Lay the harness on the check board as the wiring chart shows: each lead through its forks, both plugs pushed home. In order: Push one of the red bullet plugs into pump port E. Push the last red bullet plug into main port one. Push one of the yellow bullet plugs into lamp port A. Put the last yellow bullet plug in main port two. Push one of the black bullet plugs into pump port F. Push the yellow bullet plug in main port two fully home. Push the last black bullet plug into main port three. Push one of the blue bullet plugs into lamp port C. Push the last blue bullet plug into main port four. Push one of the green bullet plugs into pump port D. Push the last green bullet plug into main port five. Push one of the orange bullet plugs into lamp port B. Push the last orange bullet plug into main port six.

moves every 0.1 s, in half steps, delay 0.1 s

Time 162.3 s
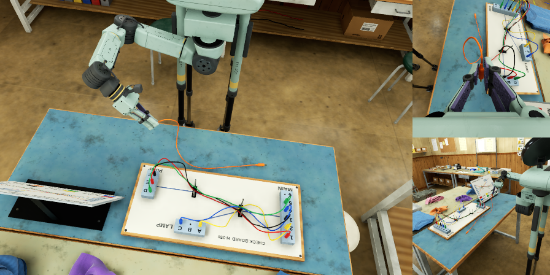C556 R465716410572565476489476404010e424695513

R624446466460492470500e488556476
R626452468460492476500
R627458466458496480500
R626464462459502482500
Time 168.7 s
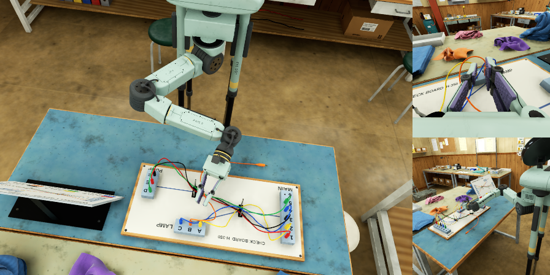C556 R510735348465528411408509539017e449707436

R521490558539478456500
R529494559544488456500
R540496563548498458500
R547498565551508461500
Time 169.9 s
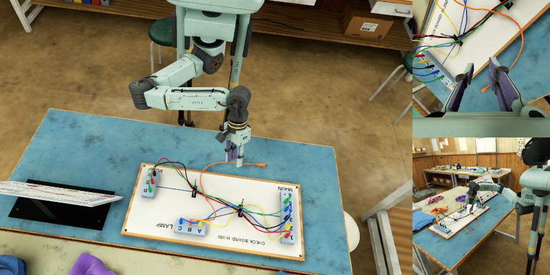C556 R541732386506595469447529580035e455701432

R581516540529552492500e570482459
R580518538528554493500
R575520535523550497500
R565522530520546499500
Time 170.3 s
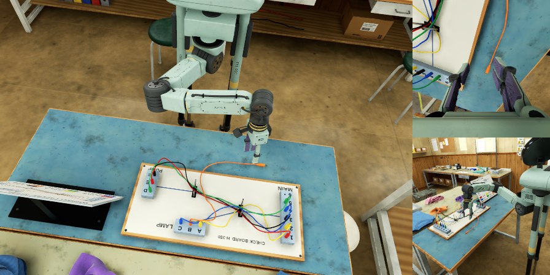C556 R558736394505599488483512598050e470696423

R549528522514536501500
R533534515511524501500
R516532507506512501500e515508493
R506520501
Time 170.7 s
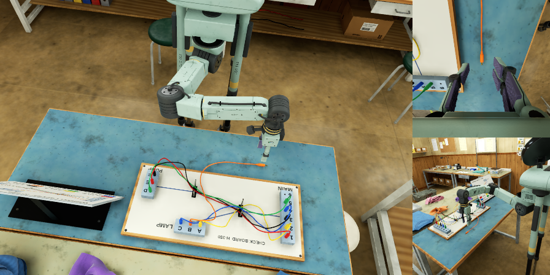C556 R569741399502600499510501600050e481697418

R500510500
hold
hold
hold
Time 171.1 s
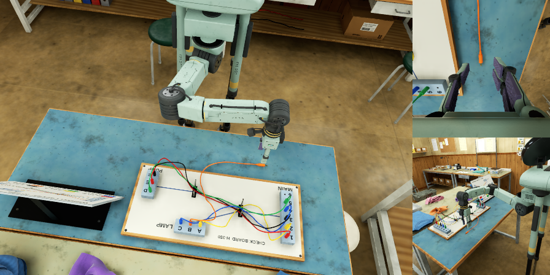C556 R570744400502600500512500599050e481697418

R496528501499498496469
R493558501500496490500
R490574500500494487500e462550507
R490570500498494488500
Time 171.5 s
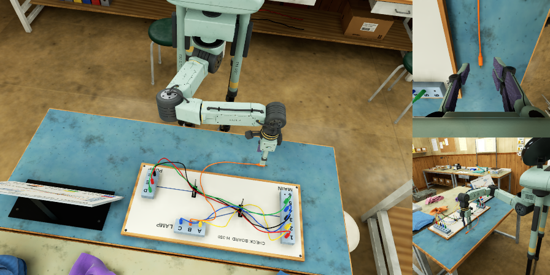C556 R569750400505600500510500599046e478702418

R496556501
R498538501
R500518500
hold
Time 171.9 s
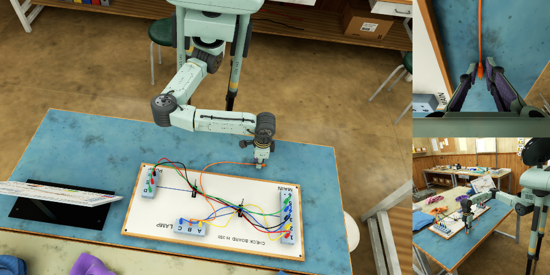C556 R568763400510599499508500600019e473710419

hold
R500504500500500500481
hold
hold
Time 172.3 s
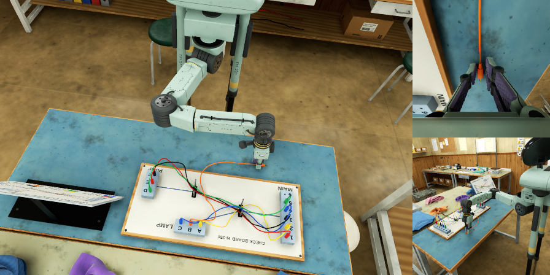C556 R568763400510599499508500600016e473710419

hold
hold
hold
hold
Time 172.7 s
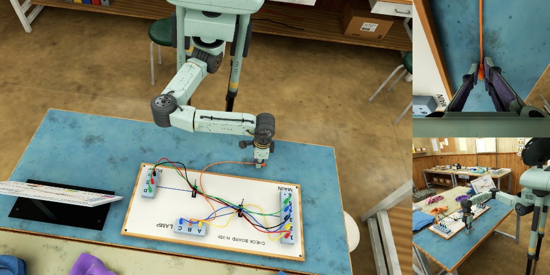C556 R568763400510599499508500600011e473710419

hold
hold
hold
R504474499496496498500
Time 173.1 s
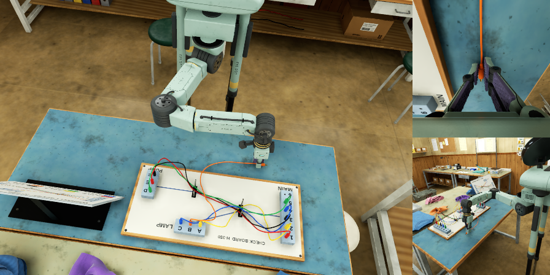C556 R568763400510599499508500600010e473710419

R516444500490494498500
R545420508487490497500e534450491
R575412516486486499500e563440482
R595406518483486498500e583434482
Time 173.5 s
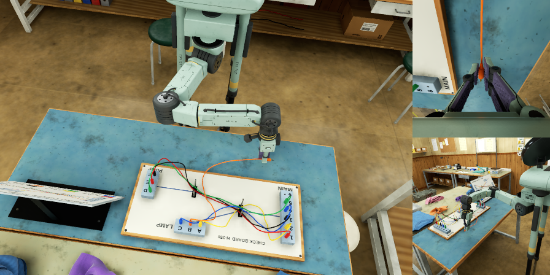C556 R574750401513599493502507600010e476705419

R600406519482486497500e587438486
R600404519481484495500e587440494
R602402521481484495500e591440501
R600404519481486495500e592442508
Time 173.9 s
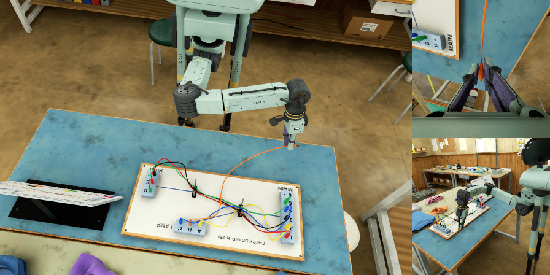C556 R598728405516597480490521597010e500688416

R601406516481486495500e591444514
R601418498478486492500
R601436475474488490500e583492507
R599464438470490488500e574514502
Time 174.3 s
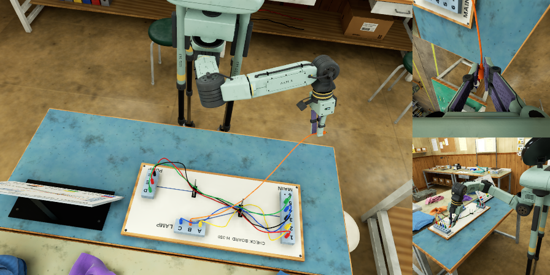C556 R616712406522593470483534592010e514680418

R593496412469492487500e554520500
R580536415470494488500
R563570438475496495500
R547606472484498503500
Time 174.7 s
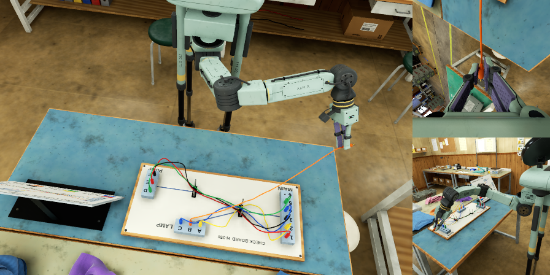C556 R635713391529583453481553583010e528683419

R532632495489498509500e532550492
R518644506489500512500e526546494
R506642508489498512500e521548494
R487612513489484512500
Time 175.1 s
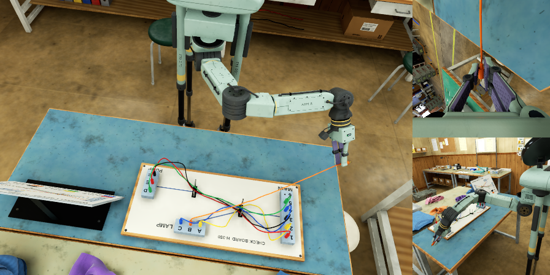C556 R641743390524580445476560577010e537695417

R467572519489470509500
R443520528492454506500
R429480537493444508500e382480485
R418456536490446516500e385458498
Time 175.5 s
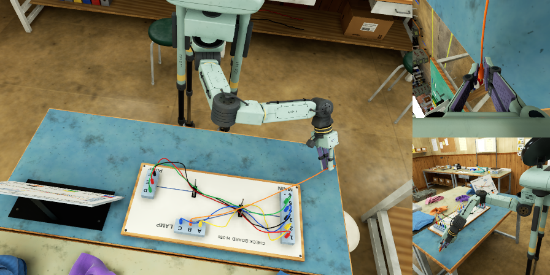C556 R633751394533578447455563564011e527698414

R413448529480454524500e406444512
R410442519471468531500e430450515
R405438507462480533500e446462516
R402450474462496526500e442494508
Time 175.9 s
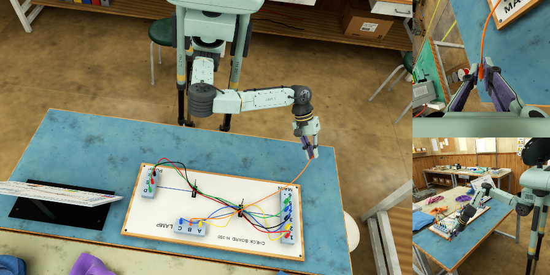C556 R612738400534574442427560532011e503687416

R394462439464508516500e426500511
R388470416465514511500e415490520
R390472412467514506500e416488527
R392474415467514504500e414522521
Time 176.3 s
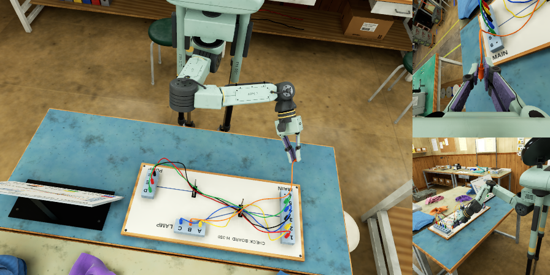C556 R590731385524559423423560522010e486686420

R395478415465514505500e420526521
R428490430463502515500
R470504450459486526500
R505520468456474535500
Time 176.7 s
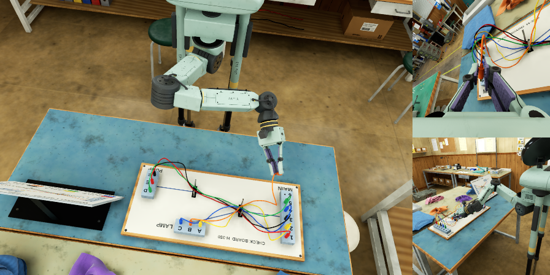C556 R574729370519538410417556506010e474689423

R527530483460466540500e509510492
R538532490460462543500e508526488
R539532491463464540500
R535530492465466536500
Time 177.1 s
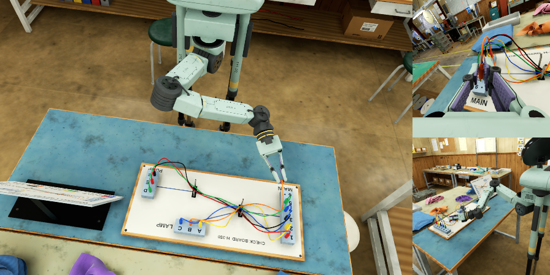C556 R580734368531521407408531476010e475691422

R531526493470470532500
R525528495476478525500
R517530496484484518500
R510526497492492509500
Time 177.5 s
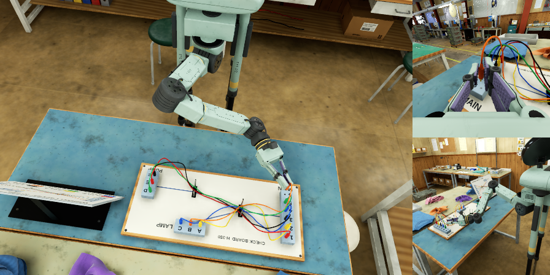C556 R586740366545511411411504455010e478691421

R504516499498496504500
hold
R500502500500500500500
hold
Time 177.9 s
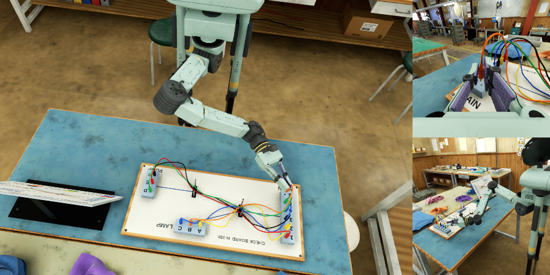C556 R587743366547510413412500452010e479693420

hold
R499508498
R497516497
R499518498
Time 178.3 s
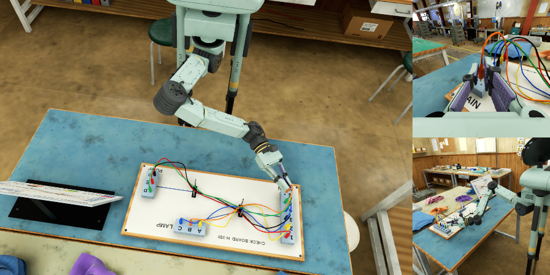C556 R586745366547510412412500452010e479694420

R500514500
R500512500
R499512498
R500514500
